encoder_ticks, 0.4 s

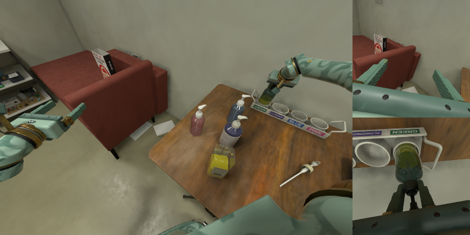R joints 108 71 -121 57 -114 50 32, 542 -732 148, 38 -44 -81, 74 67 -1, 29. L joints 75 66 -83 121 -8 -35 -78, 593 212 261, 90 -41 -13, -42 -91 -2, 100. Torso joints 273. Base. Head -20 48. Camera 167 -27 556, 63 -23 -74, -34 -94 0
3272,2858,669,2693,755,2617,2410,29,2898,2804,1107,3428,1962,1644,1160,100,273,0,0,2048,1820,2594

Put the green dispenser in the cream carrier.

3250,2853,672,2685,764,2597,2421,24,2898,2803,1106,3427,1963,1644,1159,100,273,0,0,2048,1822,2593
